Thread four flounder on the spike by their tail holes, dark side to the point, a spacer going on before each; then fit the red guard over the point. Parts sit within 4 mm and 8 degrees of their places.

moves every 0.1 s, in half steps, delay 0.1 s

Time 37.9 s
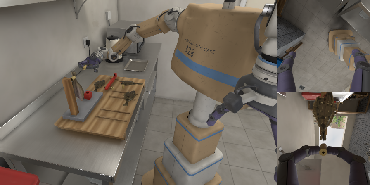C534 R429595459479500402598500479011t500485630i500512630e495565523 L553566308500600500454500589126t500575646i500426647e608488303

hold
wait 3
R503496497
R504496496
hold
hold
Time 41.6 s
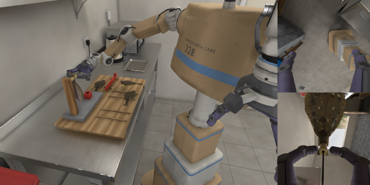C534 R423596433478500402598500478024t500479630i500520631e487564511 L553566308500600500454500589126t500575646i500426647e608487303

R510496525
R514496545
R519496563503500500500
R525494577510500498500
R531496576520500496500
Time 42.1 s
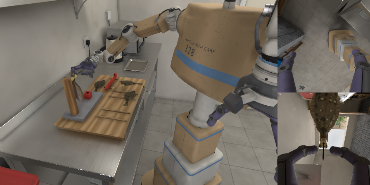C534 R426596445478502402598500478024t500479630i500520631e490563516 L553566308500600500454500589126t500575646i500426647e608487303

R531498558534500493500
R535504539545500489500e532400566
R541510526552500487500e540414560
R554514511559498486500e536438543
R562520500566496484500
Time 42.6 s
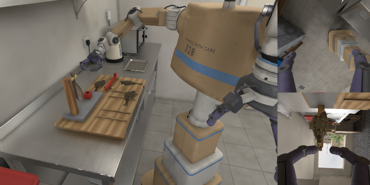C534 R433598457478532408597500477024t500479630i500520631e498541534 L553566308500600500454500589126t500575646i500426647e608487303

R568524494570496482500
R578534485582498480500e463464464
R598546475596498476500e424452420
R609556469597498479500e398442368
R610564464585500483500
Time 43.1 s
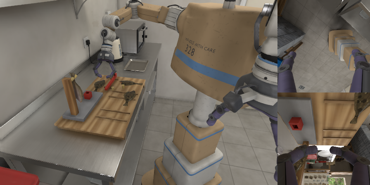C534 R454609456490586450598499478024t500479630i500520631e495531531 L553566308500600500454500589126t500575646i500426647e608487303

R604570465563500487500
R597576467541500491500
R581572476521500495500
R563566484
R538548491
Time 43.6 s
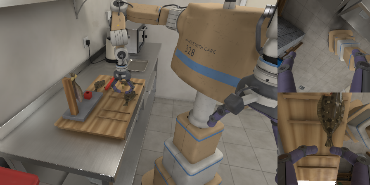C534 R481630449500600500598500478024t500479630i500520631e477529494 L553566307500600500454500589126t500575646i500426647e608487303

R520530496500500500500
R508514500
R503504500
hold
hold
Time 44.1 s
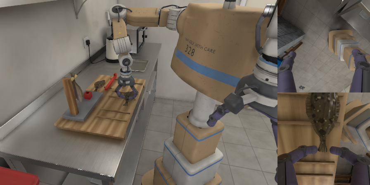C534 R485637448500600501598500478024t500479630i500520631e476535490 L553566308500600500454500589126t500575646i500426647e608487303

hold
hold
hold
R499498501
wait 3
R503508503
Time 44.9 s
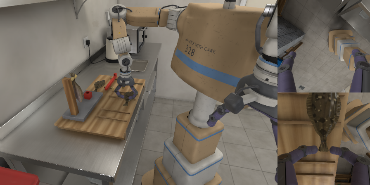C534 R485637447500600500598500478024t500479630i500520631e476535490 L553566308500600500454500589126t500575646i500426647e608487303

R501518501
R501528501
R501534501t500501500i500499500
R501528501497498500500t500504499i500496498
R501516501t500501500i500499500
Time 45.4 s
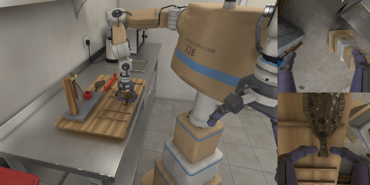C534 R485643447500600500598500478024t500480630i500520631e476540489 L553566308500600500454500589126t500575646i500426647e608487303

R503506503500500500500t500502499i500497499
Rt500499501i500500501
hold
Rt500504501i500496501
Rt500505500
Rt500505500i500495500
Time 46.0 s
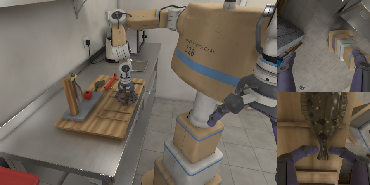C534 R485645448500600500598500479019t500482630i500517631e476541489 L553566308500600500454500589126t500575646i500426647e608487303

Rt500504500i500495500
Rt500500499i500497498
Rt500500498i500496497
hold
Rt500503499i500495498
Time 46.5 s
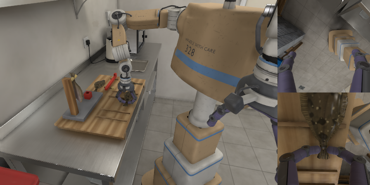C534 R485645447500600500598500479012t500485630i500513631e476541489 L553566308500600500454500589126t500575646i500426647e608487303

Ri500496499
hold
Ri500497499
hold
R501492501
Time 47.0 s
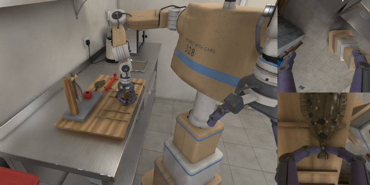C534 R485645448500600500598500479011t500485630i500513631e476541489 L553566308500600500454500589126t500575646i500426647e608487303

R501484501i500496498
R501468501e499474501
R501450501e499464504
R497430503e502452513
R489414506e505442521
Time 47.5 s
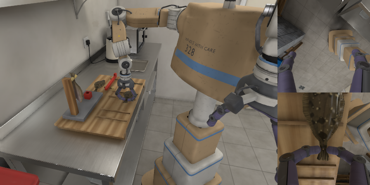C534 R484639448500600500598500479011t500486630i500513631e476537490 L553566308500600500454500589126t500575646i500426647e608487303

R471406511500500500500t500503498i500495497e510440531
R451408515496500502500e516442542
R429414522483500504500
R411422530468500506500
R398432535445500510500
